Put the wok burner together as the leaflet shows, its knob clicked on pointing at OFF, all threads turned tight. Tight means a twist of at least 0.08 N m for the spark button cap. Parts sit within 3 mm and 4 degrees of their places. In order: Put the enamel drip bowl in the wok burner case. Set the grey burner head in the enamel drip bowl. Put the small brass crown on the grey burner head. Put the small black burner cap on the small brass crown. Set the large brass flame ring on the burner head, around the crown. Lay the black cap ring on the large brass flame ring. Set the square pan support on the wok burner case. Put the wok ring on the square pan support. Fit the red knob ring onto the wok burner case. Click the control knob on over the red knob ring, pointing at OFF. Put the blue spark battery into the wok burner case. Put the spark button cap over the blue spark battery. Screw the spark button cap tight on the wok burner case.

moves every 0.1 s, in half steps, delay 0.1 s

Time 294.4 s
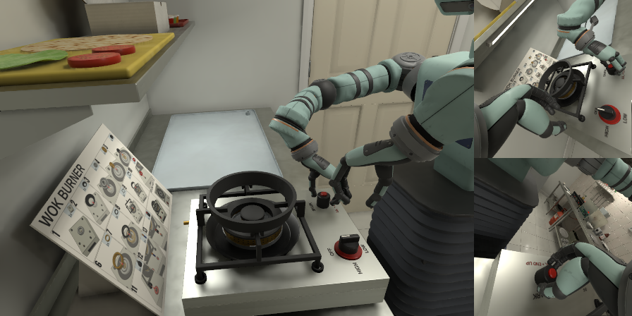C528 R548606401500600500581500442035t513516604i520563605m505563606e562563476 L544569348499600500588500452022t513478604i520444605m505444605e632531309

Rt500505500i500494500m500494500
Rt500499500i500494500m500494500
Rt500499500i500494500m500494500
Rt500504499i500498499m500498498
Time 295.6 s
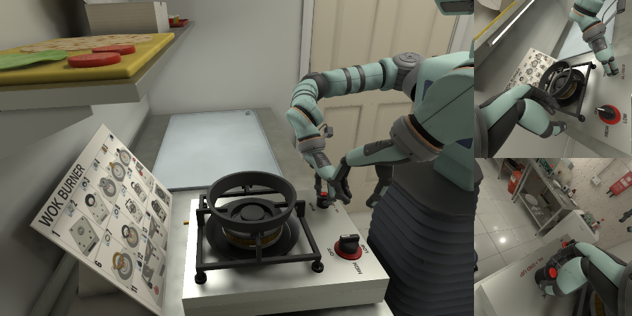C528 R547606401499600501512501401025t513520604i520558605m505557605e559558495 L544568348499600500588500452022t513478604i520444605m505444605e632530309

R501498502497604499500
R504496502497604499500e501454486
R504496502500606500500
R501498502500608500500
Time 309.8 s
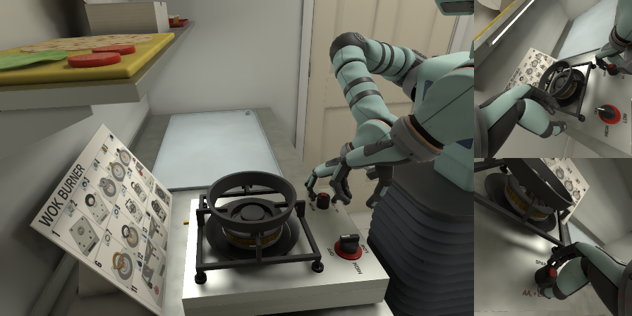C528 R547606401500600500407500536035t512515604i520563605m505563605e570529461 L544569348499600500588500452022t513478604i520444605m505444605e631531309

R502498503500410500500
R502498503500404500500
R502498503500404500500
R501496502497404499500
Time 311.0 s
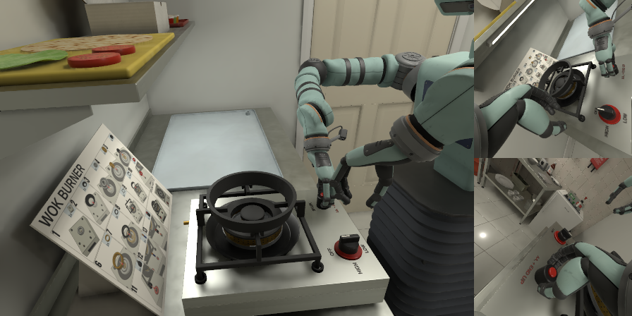C528 R547606401500600501520501402036t512515604i520563605m505563605e559556492 L544569348499600500588500452022t513478604i520444605m505444605e632531309

R504496502498404501500
R504496502500406500500
R505496501500436500500
R504496500501474502500
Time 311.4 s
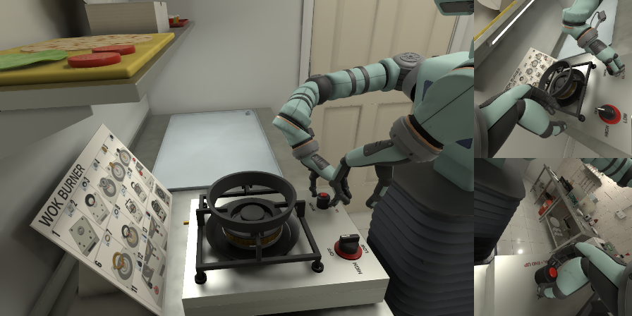C528 R548606401501600499578499438036t512515604i520563605m505563605e561561477 L544569348499600500588500452022t513478604i520444605m505444605e632531309

R502496503
hold
hold
hold
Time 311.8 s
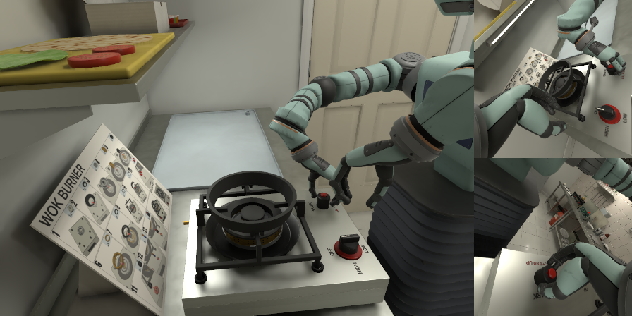C528 R548606401500600500582500442036t512515604i520563605m505563605e561561476 L544569348499600500588500452022t513478604i520444605m505444605e632531309

Rt501504501i500495500m500495500
hold
Rt500505500i500494500m500495500
Rt500501500i500494500m500495500
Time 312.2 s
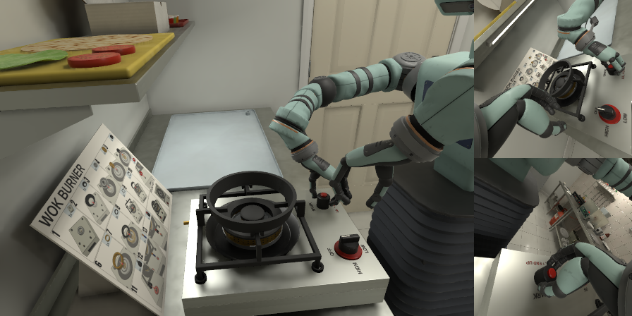C528 R548606401500600500581500442029t513518605i520559606m505559605e561561476 L544569348499600500588500452022t513478604i520444605m505444605e632531309

Ri500494500m500495500
Rt500505499i499498499m500498499
R502498503t501514497i499495498m500496498
Rt502522494i499492497m500492496
R502498503498518501500t502523493i499490497m500490496
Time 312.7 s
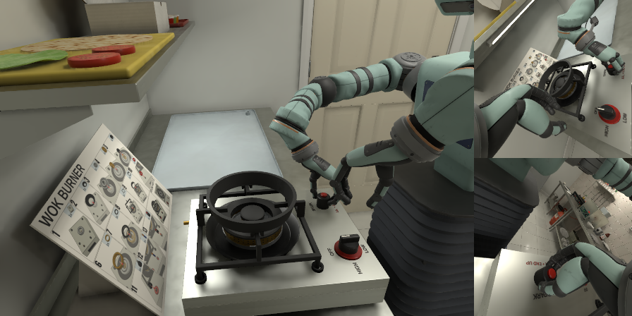C528 R548606401500600500581500442025t513520605i520556605m505557605e561561476 L544569348499600500588500452022t513478604i520444605m505444605e632531309

R502498503500562500500t502523493i498489497
R502498503500596500500
R502498503498608501500m499489496
R501498502498608501500
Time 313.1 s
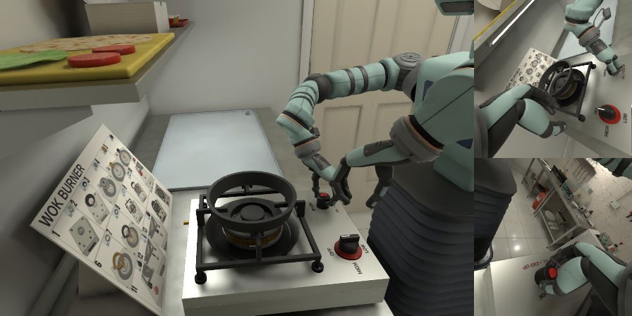C528 R548606401499600501541501409023t512521604i520556605m506557605e559558492 L544569348499600500588500452022t513478604i520444605m505444605e632531309

R501498502500604500500
R502498503499600498500
R502498503497598499500
R501498502498598501500
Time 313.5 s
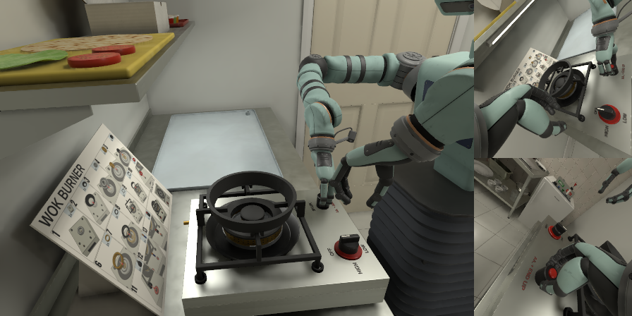C528 R548607401500600501465501406023t509521604i520556605m506558605e559543494 L544569348499600500588500452022t513478604i520444605m505444605e632531309

R499496503499584503500t508521493
R500496504499564503500
R502498503500488500500t513521494m499487495
hold
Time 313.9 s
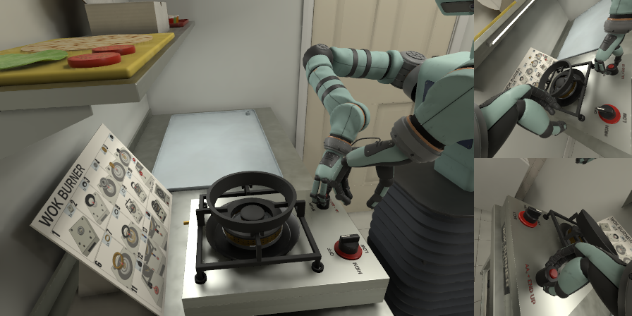C528 R548607400500600500425500434022t504522603i521554605m506558606e560540489 L544569348499600500588500452022t513478604i520444605m505444605e631531309

Rt515521493
hold
hold
R499494503500516500500
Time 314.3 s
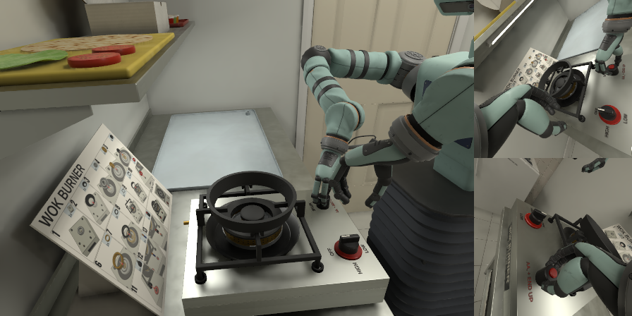C528 R548607401500600500435500424022t508522604i521556605m506558605e559541490 L544569348499600500588500452022t513478604i520444605m505444605e632531309

R499494505500530500500
R499494505501534502500
R499494505501532502500t514521493i497489496
R500494504500520500500
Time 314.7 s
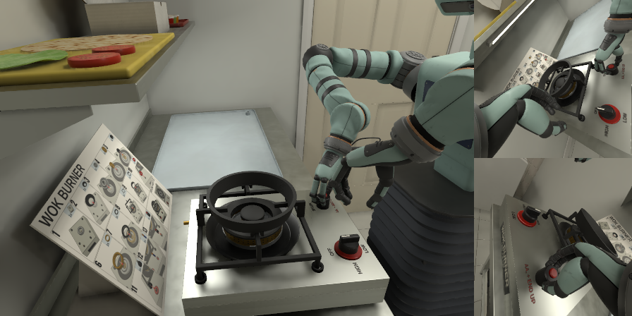C528 R548606401500600500422500438023t508522604i521556605m506558605e560539486 L544569348499600500588500452022t513478604i520444605m505444605e632531309

R502494503
hold
Rt514522493i497487496m499490496
Rt511517495i498490497m499492497
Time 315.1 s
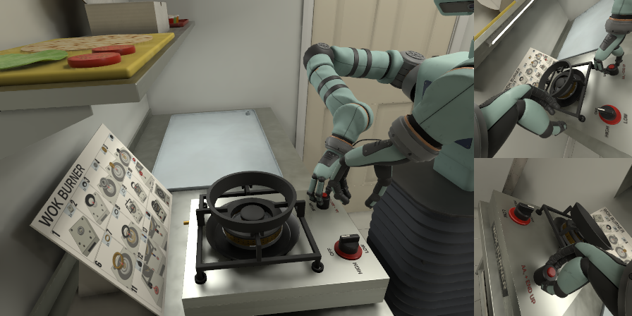C528 R547606401500600500418500442022t509522604i521556605m505556605e560538486 L544569348500600500588500452022t513478604i520444605m505444605e632531309

Rt504506499i499497499m500497499
Rt500499500i500501500m501501500
R503494501500502500500t500499500i500501500m501501500
Rt501498500i500502500m500502500
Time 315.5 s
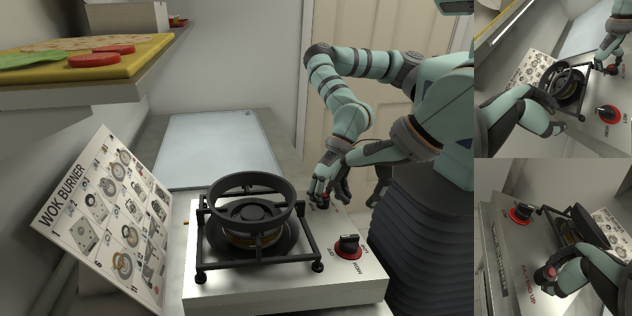C528 R547606401500600500418500443026t508520604i522558605m505558605e560538486 L544569348500600500588500452022t513478604i520444605m505444605e632531309

Rt501498500i500502500m500502500
Rt502494500i500505500m500505500
Rt503489500i499510500m500511500
Rt503490500i499510500m500510500
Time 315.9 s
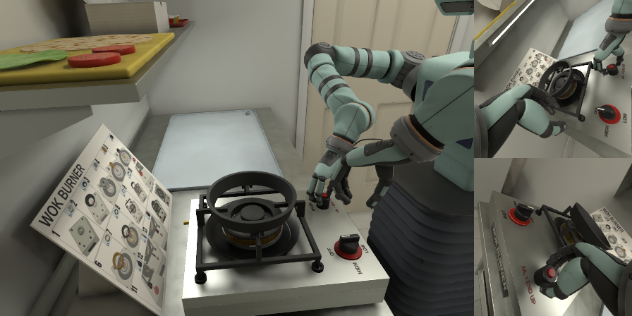C528 R547606401500600500418500443037t510514604i521564605m505564605e560538486 L544569348499600500588500452022t513478604i520444605m505444605e632531309

hold
Ri499503500
Rt501499500
hold
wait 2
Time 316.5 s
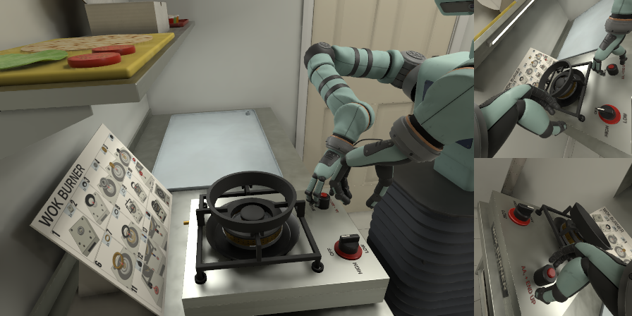C528 R547606401500600500418500443050t512508604i520570605m505570605e560538486 L544569348499600500588500452022t513478604i520444605m505444605e632531309

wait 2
R504494502
R504490502
R502484503
R502478503
R500466504
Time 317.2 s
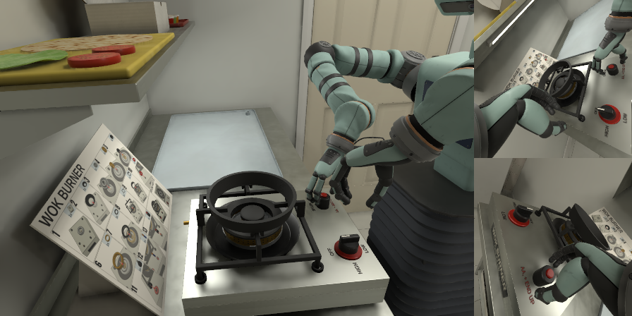C528 R547604401500600500418500443050t512508604i520570605m505570605e561536486 L544569348499600500588500452022t513478604i520444605m505444605e632531309

R500454512
R496442530
R493436552
R489444576
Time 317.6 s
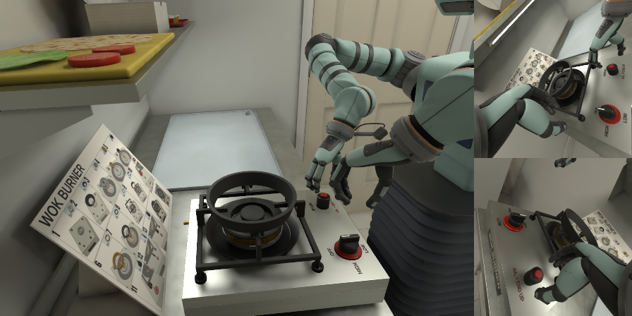C528 R547593405500600500418500443050t512508604i520570605m505570605e562529494 L544569348499600500588500452022t513478604i520444605m505444605e632531309

R484456592
R484460600e521478596
R484462600
R485466590
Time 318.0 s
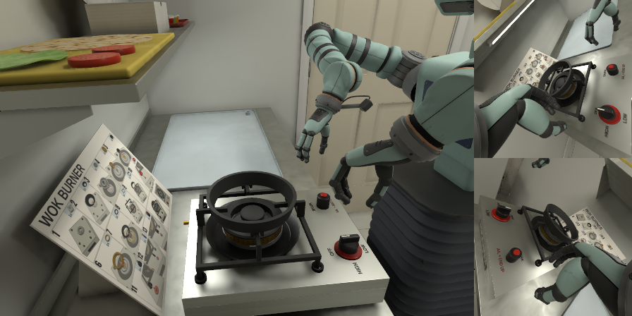C528 R543584425499600500418499443050t512508604i520570605m505570605e567524515 L544569348500600500588500452022t513478604i520444605m505444605e632531309

R487470577
R490476559
R494484541
R497492523
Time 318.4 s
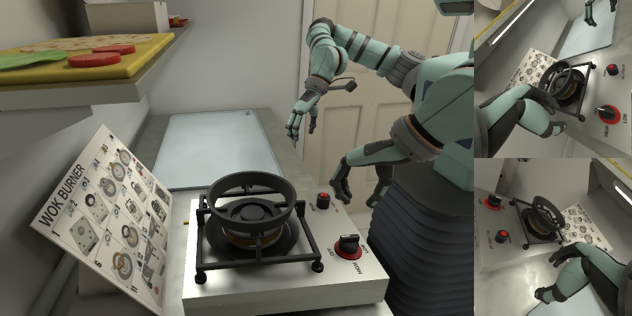C528 R540578440500600500418500443050t512508604i520570605m505570605e572523528 L544569348499600500588500452022t513478604i520444605m505444605e632531309

R501496509
hold
hold
hold
